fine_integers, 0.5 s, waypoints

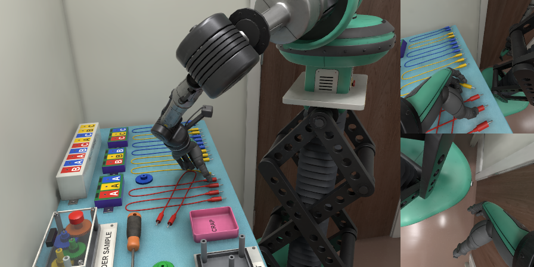R -21 -270 450, -68 -6 -73, 73 -6 -68, 96, tips 15 -12 123, 21 106 124, 4 106 125, -13 107 122, -28 104 102. L 244 225 823, -48 -11 -87, -55 81 20, 47, tips 15 -4 124, 15 -89 124, 6 -43 75, -10 -40 66, -21 -39 60. Base. Camera -103 953 1319, 40 -81 -42, -90 -43 -3
-2142,-27022,44975,-18403,-17746,7813,9600,1497,-1208,12305,2110,10570,12422,396,10636,12531,-1253,10673,12161,-2815,10439,10221,24412,22476,82339,8308,-25002,-703,4682,1544,-438,12373,1514,-8905,12387,618,-4334,7466,-991,-4036,6597,-2141,-3911,5964,0,0,0

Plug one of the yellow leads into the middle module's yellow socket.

-2143,-27038,44974,-18402,-17745,7816,9600,1492,-1200,12307,2112,10562,12425,393,10631,12533,-1256,10666,12164,-2816,10434,10224,27669,17665,84239,8313,-24968,-803,4673,1543,-511,12296,1536,-8866,12378,611,-4412,7440,-990,-4016,6600,-2091,-3887,5983,6,-5,0
